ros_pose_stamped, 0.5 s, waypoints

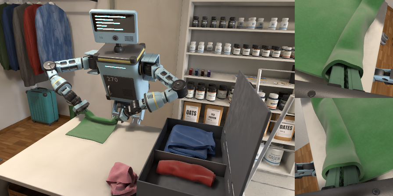R 367 -102 839, 5 78 -62, 96 -22 -20, 3. L 372 88 840, 6 -78 -62, -95 -24 22, 3. Base. Camera 1455 673 1467, -89 -28 -35, -31 95 4
right_pose: {position: {x: 0.3668, y: -0.1022, z: 0.8389}, orientation: {x: -0.729, y: -0.527, z: -0.277, w: 0.337}}
right_gripper: {position: 0.0029}
left_pose: {position: {x: 0.3723, y: 0.0884, z: 0.8402}, orientation: {x: 0.738, y: -0.515, z: 0.275, w: 0.339}}
left_gripper: {position: 0.0029}
base: {forward: 0.0000, left: 0.0000, turn_left: 0.000}

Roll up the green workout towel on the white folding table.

right_pose: {position: {x: 0.3748, y: -0.1039, z: 0.8383}, orientation: {x: -0.798, y: -0.415, z: -0.207, w: 0.386}}
right_gripper: {position: 0.0005}
left_pose: {position: {x: 0.3804, y: 0.0897, z: 0.8405}, orientation: {x: 0.804, y: -0.406, z: 0.206, w: 0.383}}
left_gripper: {position: 0.0006}
